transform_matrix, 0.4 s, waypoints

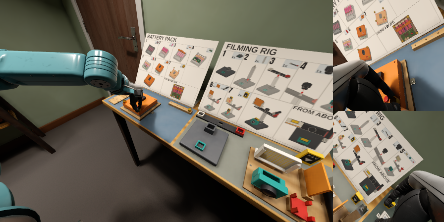R 478 -331 217, 0 0 -100, 100 0 0, 16, tips 15 25 125, 15 69 126, 6 43 74. L 531 291 54, 0 0 -100, -98 -22 0, 3, tips 15 -34 124, 16 -59 125, 6 -44 66. Base. Head 24 41. Camera 249 35 352, 69 31 -66, 41 -91 0
right matrix: 0.000 1.000 0.001 0.478 1.000 0.000 -0.004 -0.331 -0.004 0.001 -1.000 0.217; gripper: 0.016; thumb: 0.015 0.025 0.125; index: 0.015 0.069 0.126; middle: 0.006 0.043 0.074
left matrix: 0.218 -0.976 -0.003 0.531 -0.976 -0.218 0.000 0.291 -0.001 0.003 -1.000 0.054; gripper: 0.003; thumb: 0.015 -0.034 0.124; index: 0.016 -0.059 0.125; middle: 0.006 -0.044 0.066
base: 0.000 0.000 0.000
head: 0.421 0.720

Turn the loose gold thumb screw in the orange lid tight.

right matrix: 0.001 1.000 0.001 0.478 1.000 -0.001 -0.004 -0.332 -0.004 0.001 -1.000 0.217; gripper: 0.017; thumb: 0.015 0.024 0.125; middle: 0.006 0.044 0.074
left matrix: -0.554 -0.833 -0.001 0.531 -0.833 0.554 0.003 0.290 -0.002 0.002 -1.000 0.054; gripper: 0.000; thumb: 0.016 -0.046 0.120; index: 0.018 -0.046 0.120; middle: 0.006 -0.044 0.064
